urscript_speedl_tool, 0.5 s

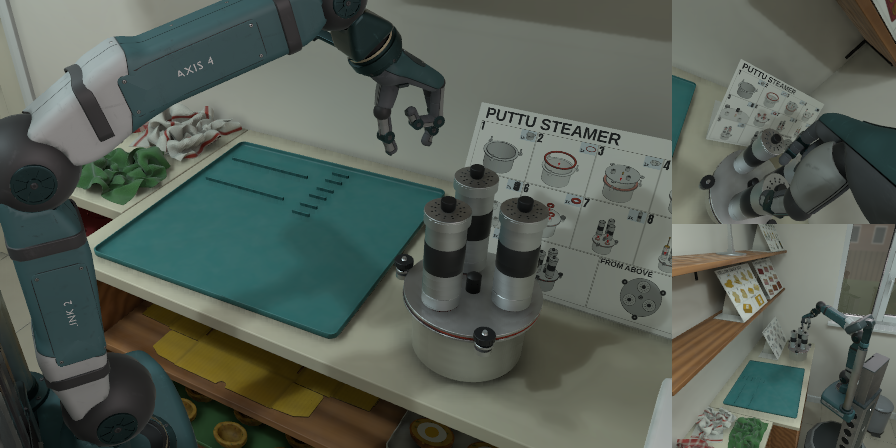R 88 421 824, 0 100 0, 90 0 43, 22, tips 15 21 124, 15 73 125, 7 43 74. Base. Camera 781, -1 56 83, 100 2 0

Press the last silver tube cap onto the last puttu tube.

halt
